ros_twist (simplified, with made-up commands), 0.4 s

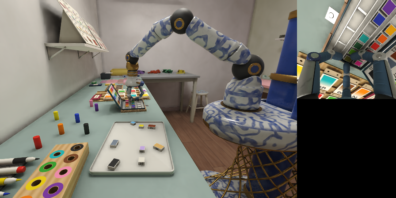R 561 -246 21, 1 0 -100, 99 14 1, 22, tips 0 -19 133, 16 10 132, -17 10 133. Base. Camera 503 592 277, -4 -96 -29, -100 4 0

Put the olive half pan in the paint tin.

twist: {linear: {x: 0.013, y: 0.001, z: 0.008}, angular: {x: 0.00, y: 0.00, z: 0.00}}
gripper: {position: 0.009}
thumb: {thumb_x: 0.000, thumb_y: 0.017, thumb_z: 0.000}
index: {index_x: -0.014, index_y: -0.010, index_z: 0.000}
middle: {middle_x: 0.014, middle_y: -0.007, middle_z: 0.000}
cmd_vel: {linear: {x: 0.000, y: 0.000}, angular: {z: 0.000}}
